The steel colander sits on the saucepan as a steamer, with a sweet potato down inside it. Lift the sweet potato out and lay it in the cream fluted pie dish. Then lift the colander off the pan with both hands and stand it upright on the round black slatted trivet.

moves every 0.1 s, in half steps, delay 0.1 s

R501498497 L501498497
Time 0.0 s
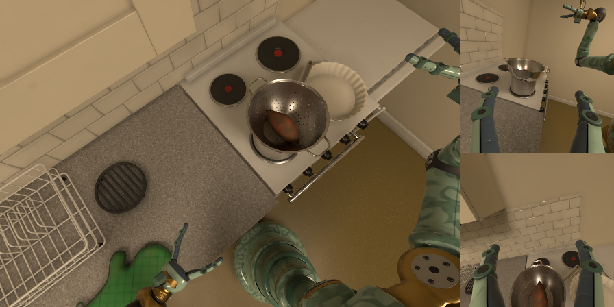C572 R570566310438507578578515561084t500451596i500549597e620621277 L481619239566507575575484436083t500550596i500451597e473658165

R501502497 L501502497
R501514497e509512495 L501514497e497512497
R499528496e514524493 L499530498e493526494
R499540496e511536494 L499542498e493536494
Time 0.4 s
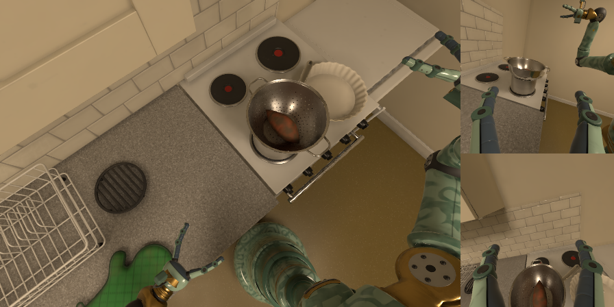C572 R570569310438507578578516561084t500450596i500549597e620623277 L481622239566507575575484436083t500550596i500451597e474659164

R499550498e503550497 L499550498e500542494
R501550497e501550497 L501550497e500544496
R501544497e502542499 L500542496e497542497
R501542497e502542499 L500540496e497542499
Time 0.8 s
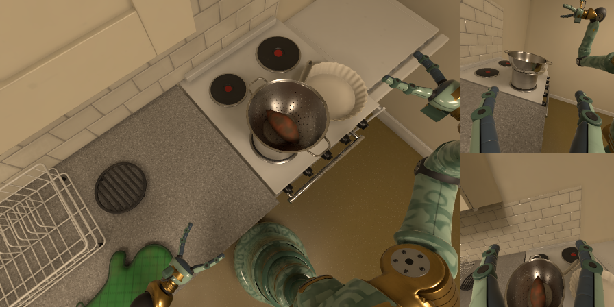C572 R570579310438507578578516561084t500450596i500549597e621633276 L481632239566507575575484436083t500550596i500451597e473668163

R501540497e500542500 L501540497e497540499
R500536496e503536501 L501538497e496538500
R500536496e503536501 L499538498e496538500
R501538497e501540502 L499538498e496540500
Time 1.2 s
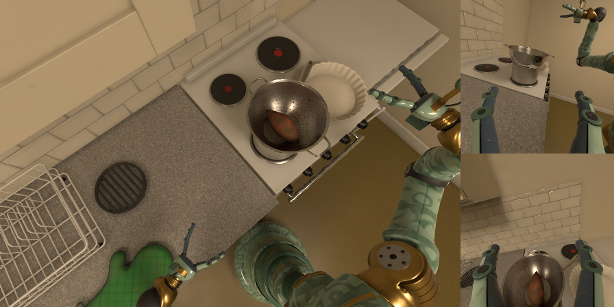C572 R570588310438507578578515561084t500450596i500549597e622641276 L481641239566507575575484436083t500550596i500451597e473677162

R501540497e501540502 L501540497e496540500
R501540497e501540502 L501540497e496542500
R502532495e504532500 L500532496e492538501
R502520495e508518499 L500520496e489530504
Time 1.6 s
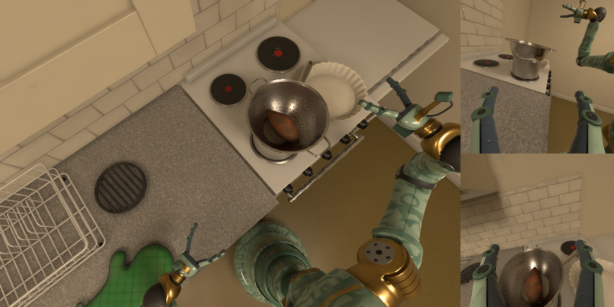C572 R570597310438507578578516561084t500450596i500549597e622650276 L481650239566507575575484436083t500550596i500451597e472686162

Le492514503
hold
hold
hold
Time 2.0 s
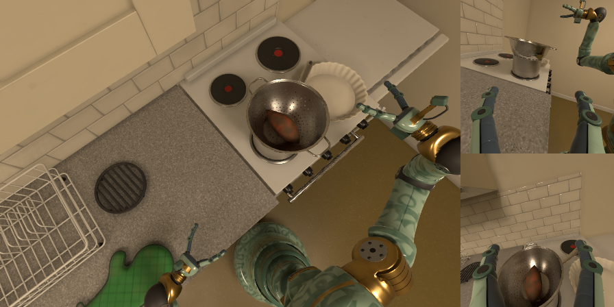C572 R570598309438507578578516561084t500450596i500549597e623652276 L481651239565507575575484436083t500550596i500451597e470689162

hold
R490518512
R477538530
R465556545
R460566549499500498500
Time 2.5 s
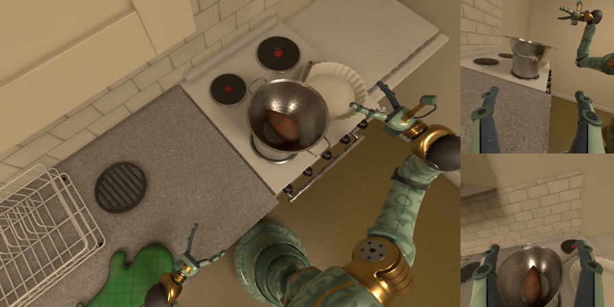C572 R568602313438507578578516561084t500450596i500549597e621656276 L481651239566507575575484436083t500550596i500451597e470689162

R458564541488500485500
R460554532477498472500
R465542521472498465500
R471536515470498464500e521412505
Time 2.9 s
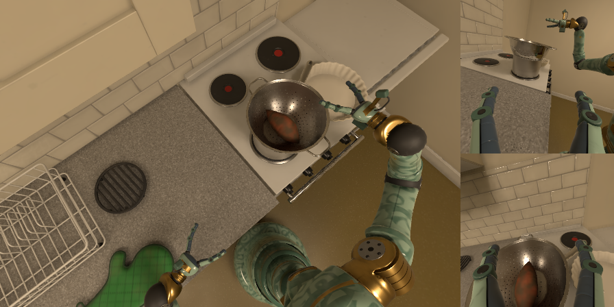C572 R559616323439520576579513560084t500450596i500549597e621658276 L481651239566507575575484436083t500550596i500451597e470689162

R480532509470500466500e490444519
R481528505472500470500e459480532
R475528501471498468500e433500544
R471528498472498464500
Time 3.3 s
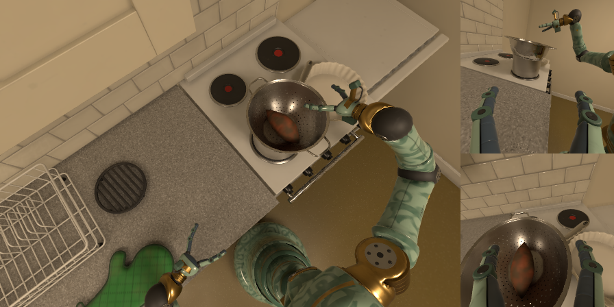C572 R554624325447550568581506558084t500450596i500549597e619645280 L481652239566507575575484436083t500550596i500451597e471689162

R469528492471498462500
R467526486470498464500e432480529
R469524479470498466500e444472521
R472522476474498469500e452474515
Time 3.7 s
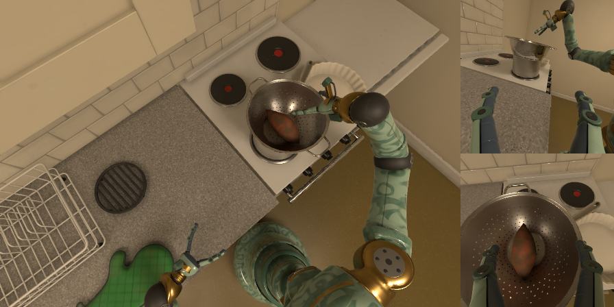C572 R547631325463577553580498559084t500450596i500549597e604644288 L481652239566507575575484436083t500550596i500451597e470689162

R473520474478498474500e466476511
R478516474484500480500e473480508
R486510480491500486500e482488504
hold
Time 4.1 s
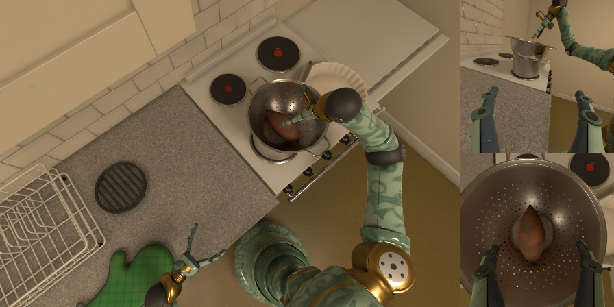C572 R542636319479590538579492561084t500450596i500549597e597638291 L481652239566507575575484436083t500550596i500451597e470690162

hold
R501498497
Rt500501500i500499500
R499510498498500501500t500503501i500495502
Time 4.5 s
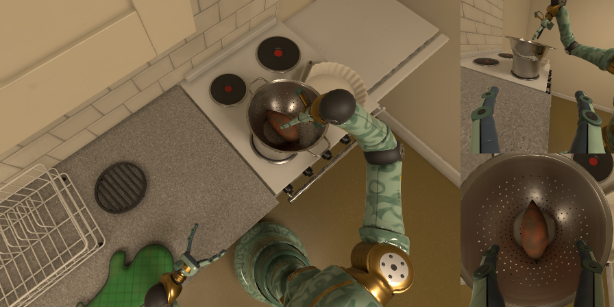C572 R541636318481591537579491561084t500450596i500549597e596638291 L481652239566507575575484436083t500550596i500451597e470690162

R499528498t500511503i500483504e516506496
R498544501500498500500t500504501i500494502e521502494
R497554503499496498500t500510502i500485502e523504494
R496560506t500499499i500502499
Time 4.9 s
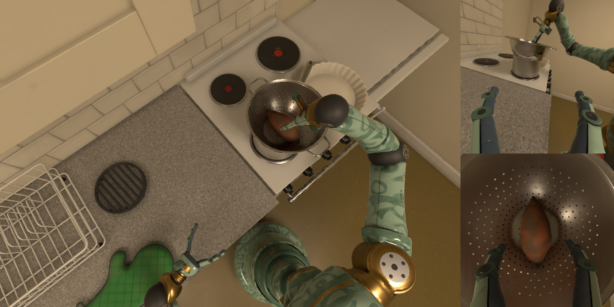C572 R540643319481592536578492562070t500458598i500539600e599638290 L481651239566507575575484436083t500550596i500451597e471689162

R495562508499498498500t500494498i500509497
R493558509500498500500
R493550509
R496540508
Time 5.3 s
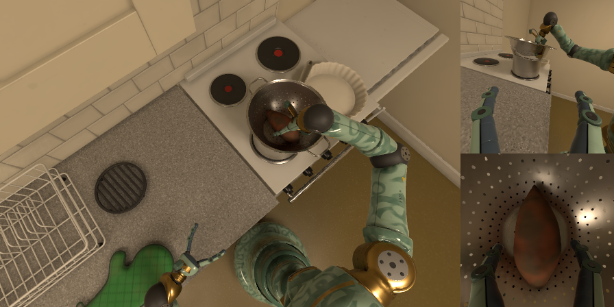C572 R539656321481592535577492563080t500454597i500544598e602642289 L481652239566507575575484436083t500550596i500451597e471689162

R498530505
R497520503
hold
hold
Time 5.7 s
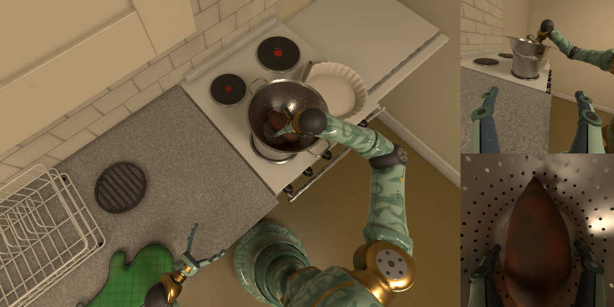C572 R538662322481592535577492563083t500453597i500546597e602645289 L481652239566507575575484436083t500550596i500451597e471689162

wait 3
R503496497
hold
hold
Rt500501500
Rt500505500i500496500
hold
Rt500504500i500496500
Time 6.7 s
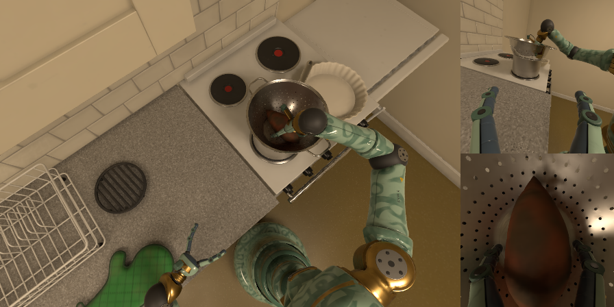C572 R538662322481592535577492563078t500456597i500544597e602644289 L481652239566507575575484436083t500550596i500451597e471689162

Rt500503500i500496500
Rt500503500
Ri500497500
Rt500502500i500497500
Rt500503500i500496500
hold
Rt500503500i500496500
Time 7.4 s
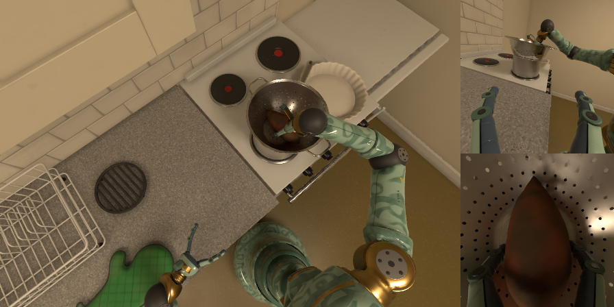C572 R538662322481592535577492563063t500463597i500536597e602644289 L481652239566507575575484436083t500550596i500451597e471689162

hold
Rt500502500i500500499
Rt500503500i500493500
Rt500515499i500475497
Rt500527496i500459489
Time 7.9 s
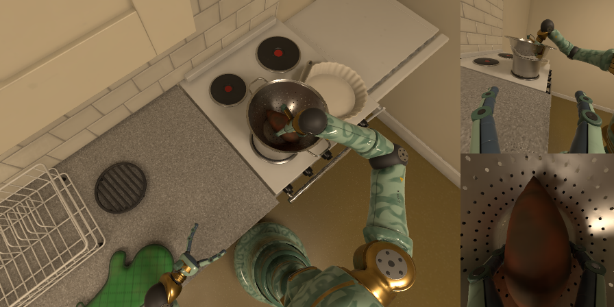C572 R538662322481592535577492563059t500465597i500535597e602644289 L481652239566507575575484436083t500550596i500451597e471689162

Rt500531493i500454483
R501484497t500531492i500454480
R501466497t500532491
R504444499
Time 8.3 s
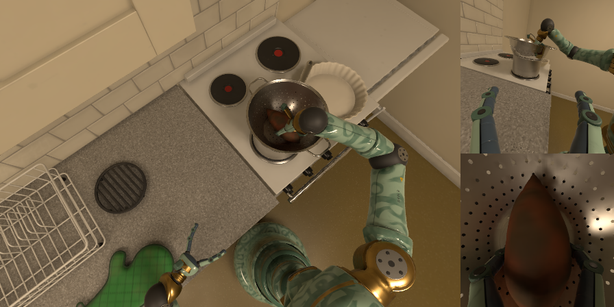C572 R538660322481592535577492563055t500468596i500533597e602644289 L481652239566507575575484436083t500550596i500451597e471689162

R508428504t500531491
R517418513
R530412523
R547416536e499454498 Le497500503
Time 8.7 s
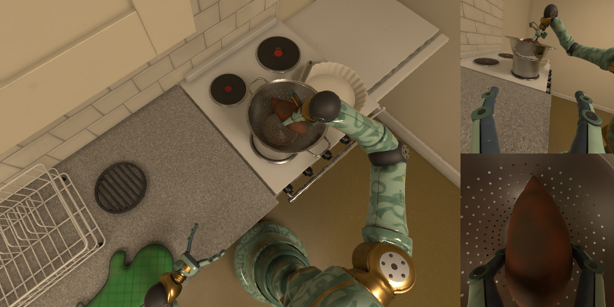C572 R541645325481592535577492563055t500468596i500534597e599639290 L481652239566507575575484436083t500550596i500451597e471689162

R562430547500502500500e507456495
R573448558502508499500
R579466563502512499500
R582482566502516499500
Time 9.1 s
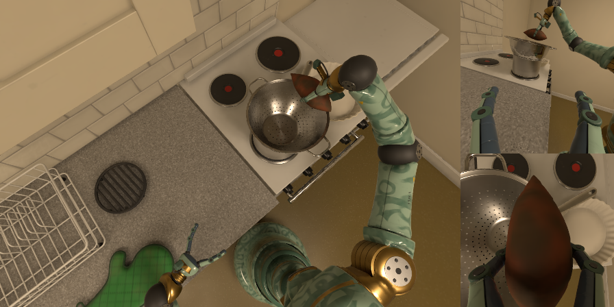C572 R554632336483592536579491561055t500469596i500534597e601631289 L481652239566507575575484436083t500550596i500451597e471689162

R582492568504518499500
R580502566503522497500
R579510565503524497500
R576526562504524499500
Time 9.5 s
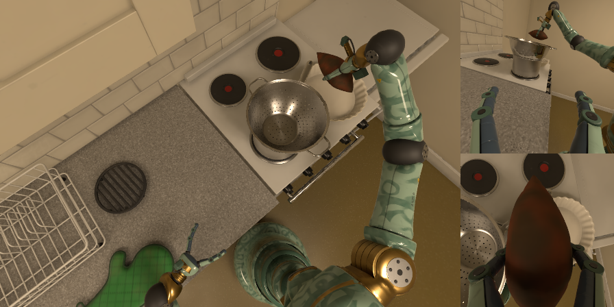C572 R572632351489592539587490548055t500469596i500534597e602629288 L481652239566507575575484436083t500550596i500451597e471689162

R573542558504522499500
R563562549504522499500
R548578538504522499500
R535586525504518499500
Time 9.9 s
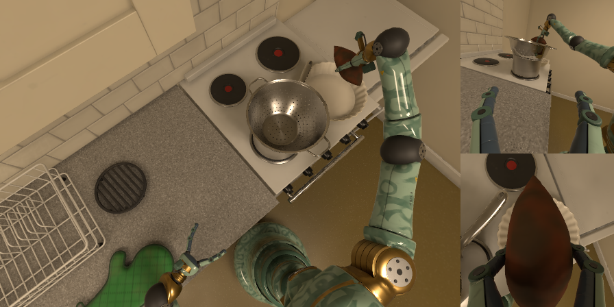C572 R587643363497591542594488533055t500469596i500534597e601629289 L481652239566507575575484436083t500550596i500451597e471689162

R520584514504514499500
R510574505502510499500
R504562499
R500540496500502500500
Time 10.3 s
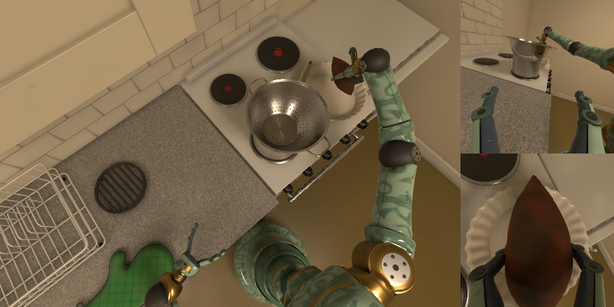C572 R591661367501590543596487524055t500469596i500534597e604637288 L481652239566507575575484436083t500550596i500451597e471689162

R500514496
R500500496
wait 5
R498496494
hold
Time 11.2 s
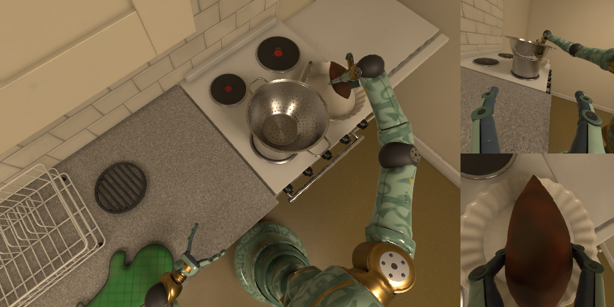C572 R592665367502590543596487523055t500469596i500534597e606640288 L481652239566507575575484436083t500550596i500451597e471689162

hold
R499498496
R499516498
R501534497
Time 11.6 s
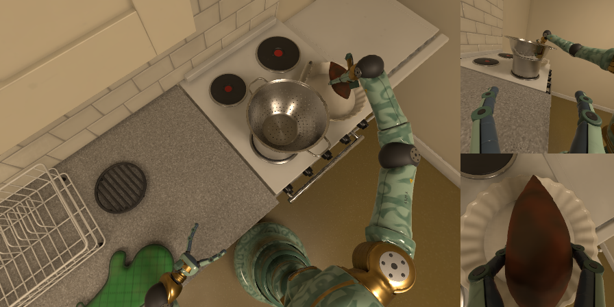C572 R591665367502590543596487523055t500469596i500534597e606640288 L481652239566507575575484436083t500550596i500451597e471689162

R501546497
R499548496502500499500
R499542496
R500536496
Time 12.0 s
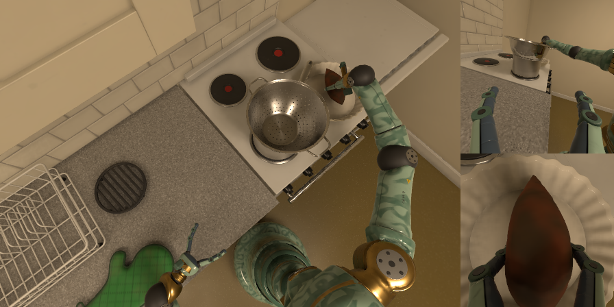C572 R591676367502590544596487523055t500469596i500534597e607643287 L481652239566507575575484436083t500550596i500451597e471689162

R500528496
R500520496
R500508496
hold
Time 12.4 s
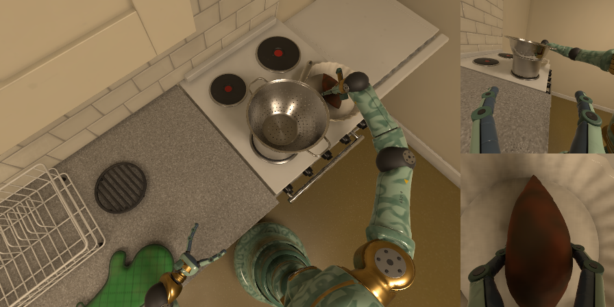C572 R591682367502590544596487523055t500469596i500534597e608646287 L481652239566507575575484436083t500550596i500451597e471689162

hold
R499498496t500516498i500473495
Rt500500501i500500501
Rt500498500i500502500
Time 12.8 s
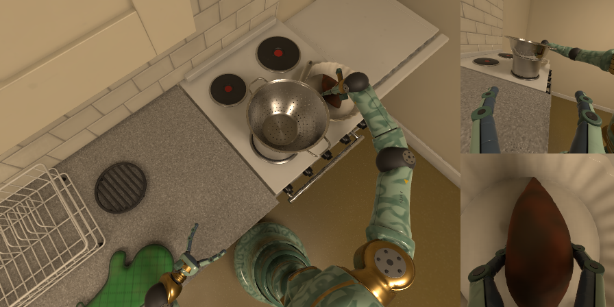C572 R591682367502590544596487523056t500468596i500535597e608646287 L481652239566507575575484436083t500550596i500451597e471689162

Rt500496500i500503500
R501498497t500490500i500509500
Rt500488500i500511500
Rt500492500i500505500
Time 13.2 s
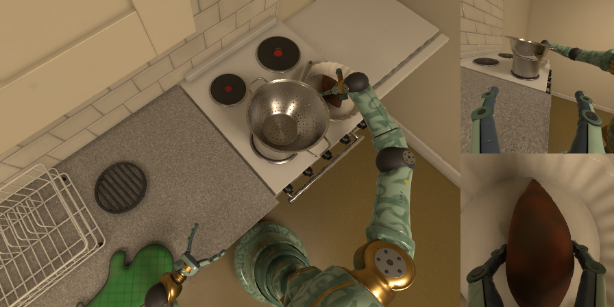C572 R591682367502590544596487523071t500460597i500542597e608646287 L481652239566507575575484436083t500550596i500451597e471689162

Ri500499500
Rt500501500
Rt500501500
R499486492
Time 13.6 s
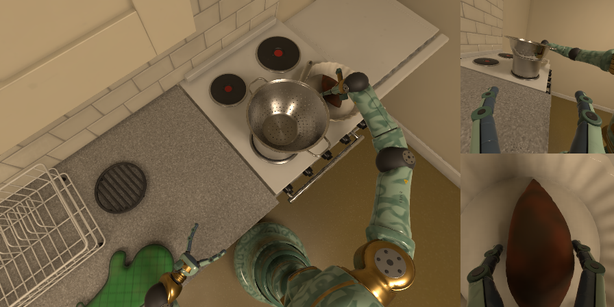C572 R591682367502590544596487523077t500456596i500543597e608646287 L481652239566507575575484436083t500550596i500451597e471689162

R499468485
R501448478
R500432472
R500422470
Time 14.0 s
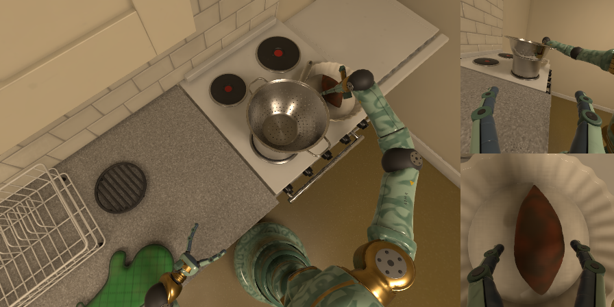C572 R591674364502590544596487523077t500456596i500543597e610644286 L481652239566507575575484436083t500550596i500451597e471689162

R500424470
R500442477
R500472487
hold
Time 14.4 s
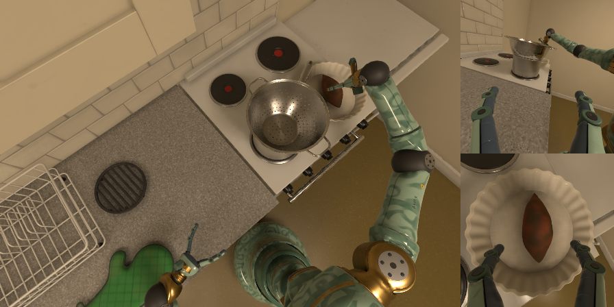C572 R591661359502590544596487523077t500456596i500543597e614640284 L481652239566507575575484436083t500550596i500451597e471689162

R499498498
hold
R497490492501500502500t500512500i500489499 L503484503498496501500t500491500i500512500
R494474483505500507500 L509458514494492502500t500488500
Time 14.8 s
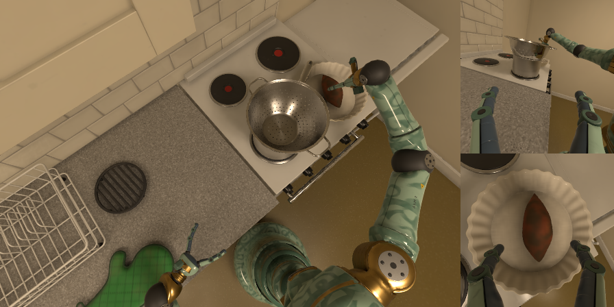C572 R591660359502590544596487523076t500456596i500543597e614640284 L481651239565507575575484436083t500549596i500451597e470689162

R490460474509500514500t500510500i500490500 L516432531490484502500t500489500i500511500
R486450467513500519500t500506500i500488500 L524414547484476502500t500492499i500510499
R484444461518498525500t500504500i500489500 L532410563480468503500t500493500i500511500e432412581
R482442456520498531500t500504500i500495500 L540418579476460505500t500494500i500511500e447404611
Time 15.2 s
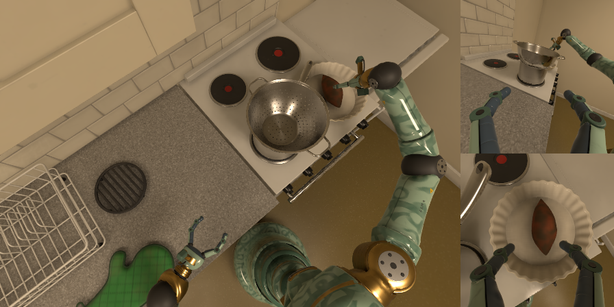C572 R588652354492586551597495523048t500469597i500528597e619638281 L485636248554517582584480449058t500535596i500467597e461679169

R480444452523498532500t500505500i500496500 L546434590472456504500t500495500i500505500e470402633
R478450453523498534500t500498500 L548454595472456504500t500494500i500505500e498406639
R477456449523498534500t500505499i500484496 L547474600472456504500t500493500i500504500
R476460445523498534500t500504500i500499500 L549492604472454506500t500501500i500506499
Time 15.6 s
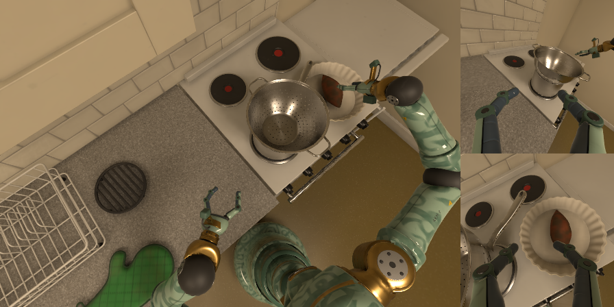C572 R583640345472571564596515525040t500472597i500522597e629636272 L494625268526536590595476482042t500528597i500475597e454659195

R472468440523498534500t500510498i500489497 L551508605472454506500t500489498i500522494
R468480435523498534500t500502500i500507501 L551522605472456506500t500495499i500506499
R467492433520498531500i500506501 L548532602476462505500t500484496i500515495
R470502436516498526500 L543536593480468503500t500502501i500489503
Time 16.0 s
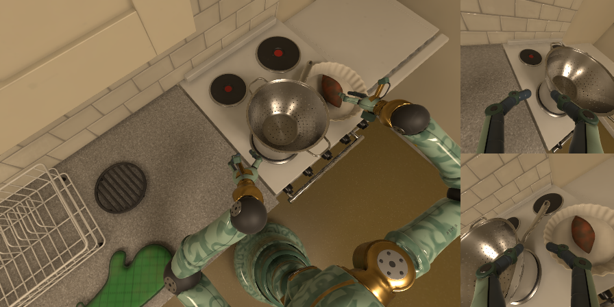C572 R576635332456550575589533530027t500479596i500517596e638634261 L505628291495555583596481518021t500520595i500488595e467644220

R474510446513500519500 L537534578484476502500
R478512459509500514500 L528530560490484502500i500488503
R485510471505498509500 L518520536494490502500
L507508514
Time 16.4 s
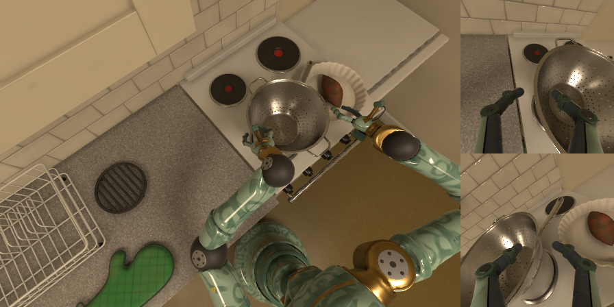C572 R571637323450538578584542534034t500478596i500522597e642633252 L512636307481563575592486536032t500522597i500479597e482638232

hold
hold
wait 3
R501498497 L500496494
L499496492
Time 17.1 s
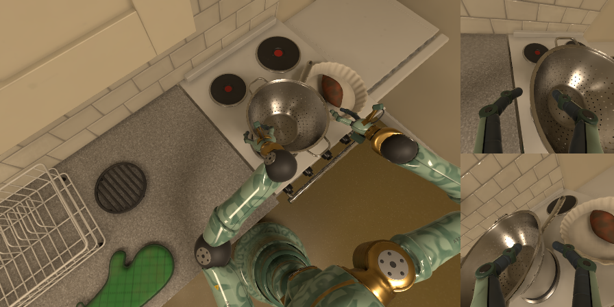C572 R571637322449537578584542534034t500478596i500522597e643633251 L513636308480563575592486537033t500522597i500478597e485638233

hold
hold
hold
R491512503 L496512506
R480524509502502499500 L491526516
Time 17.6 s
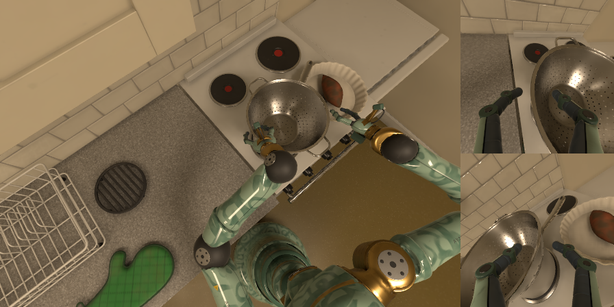C572 R571637322449537578584542534034t500478596i500522597e643633251 L513636308480563575592486537033t500522597i500478597e484638233

R476528511 L491532521501500497500
R478528510 L494532519e506508504
R482524509 L497526516e505502502
R487518505 L495518510
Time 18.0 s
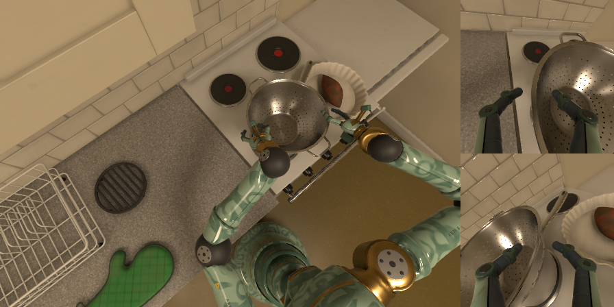C572 R567643325450537579584542534034t500478596i500522597e641634256 L511643313481564575592485537033t500522597i500478597e485640233

R492508501 L497510503
hold
hold
hold
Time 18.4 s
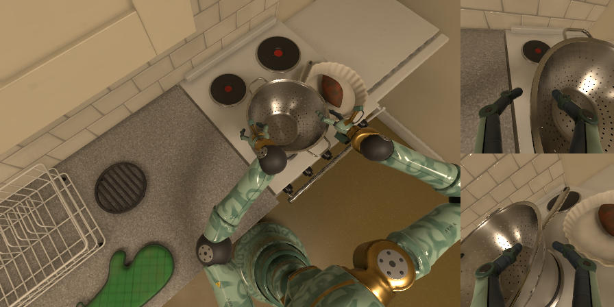C572 R565646326450537579584542534034t500478596i500522597e639634258 L511646314481563575592485537033t500522597i500478597e485641234

Rt500505500i500495500 Lt500495500i500505500
hold
Rt500505500i500495500 Lt500495500i500506500
Rt500505500i500495500 Lt500495500i500506500
Rt500505500i500495500 Lt500495500i500506500
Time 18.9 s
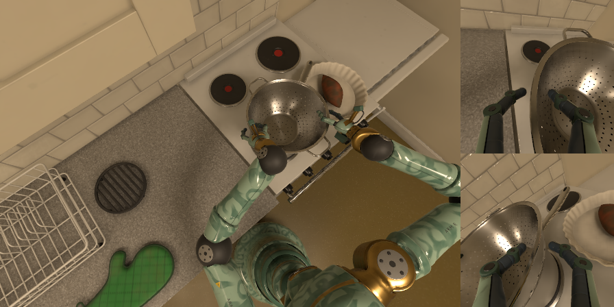C572 R565646326450537579584542534024t500483596i500517597e639634258 L511646314481563575592485537023t500517597i500483597e485641234

Rt500505500i500495500 Lt500494500i500506500
Rt500505500i500495500 Lt500494500i500506500
Rt500505500i500495500 Lt500495500i500506500
Rt500505500i500495500 Lt500494500i500506500
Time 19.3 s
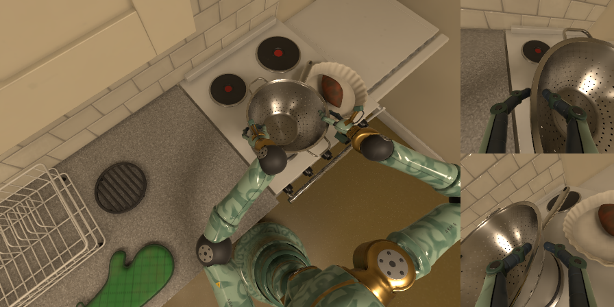C572 R565646326450537579584542534012t500489596i500512597e639634258 L511646314481563575592485537009t500510597i500490597e485641234

Rt500505500i500495500 Lt500494500i500506500
Rt500505500i500495500 Lt500500499i500506499
Rt500502500i500495500 Lt500492496i500510495
Rt500499500 Lt500483490i500521485
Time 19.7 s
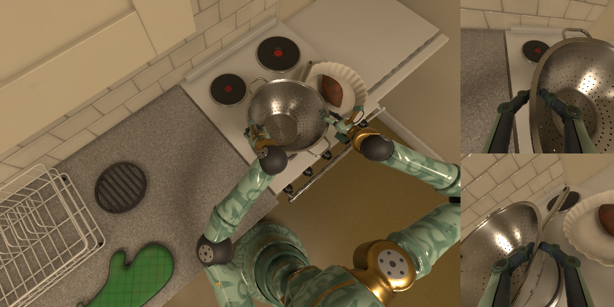C572 R565646326450537579584542534003t500494597i500507597e639634258 L511645314481563575592485537001t500508597i500496597e485641234

Rt500510495i500485492 Lt500475483i500528474
Rt500520487i500474480 Lt500475481i500529472
Rt500526480i500468469 L499498496t500475481
Rt500525481i500469472 Lt500476482
hold
hold
Ri500469472
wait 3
R499484496 L499486496
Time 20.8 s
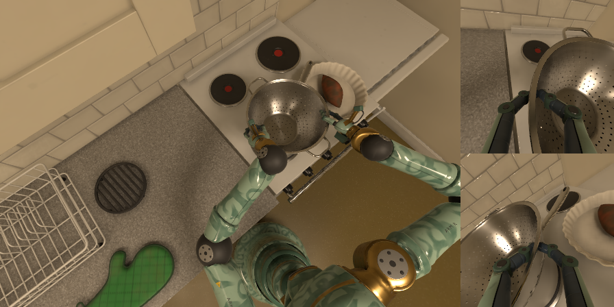C572 R565646326451537579585541534000t500495596i500504596e639635259 L511646315481563575592485537000t500505596i500498596e485641234

R500472494 L499474496
R500464496 L500464496
R500458496 L500460496
R500456496 L500458496
